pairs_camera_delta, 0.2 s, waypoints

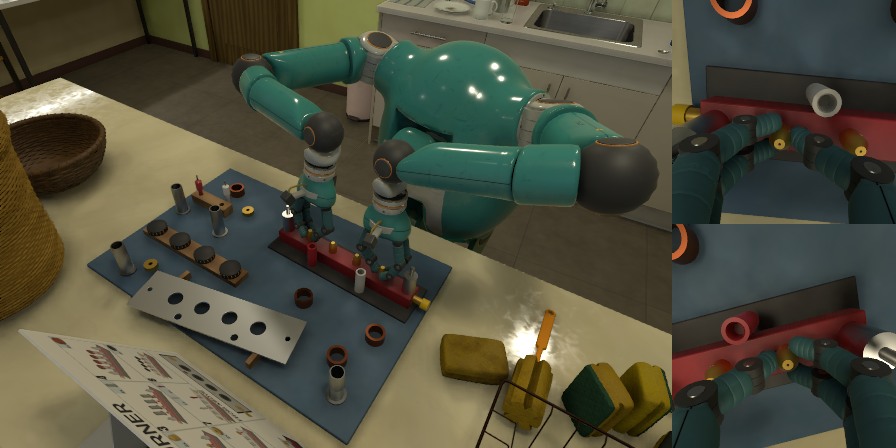R -52 18 893, -13 77 62, -69 -52 50, 6, tips 0 -12 145, 12 12 146, -12 10 145. L 88 88 823, -3 81 58, -84 -34 42, 6, tips 0 12 145, 12 -10 145, -12 -12 146. Base. Camera 683, 2 -74 -67

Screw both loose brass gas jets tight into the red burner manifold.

R: position x=-1 y=-1 z=+1 rotation rx=-3.2 ry=+21.0 rz=+16.9 grip=-6 thumb thumb_x=+0 thumb_y=+14 thumb_z=-6 index index_x=+0 index_y=-11 index_z=-5 middle middle_x=+0 middle_y=-6 middle_z=-2 | L: position x=+1 y=-1 z=+1 rotation rx=-1.2 ry=+22.5 rz=+16.2 grip=-6 thumb thumb_x=+0 thumb_y=-13 thumb_z=-6 index index_x=+0 index_y=+6 index_z=-3 middle middle_x=+0 middle_y=+10 middle_z=-4 | base forward=+0 left=+0 turn_left=+0.0
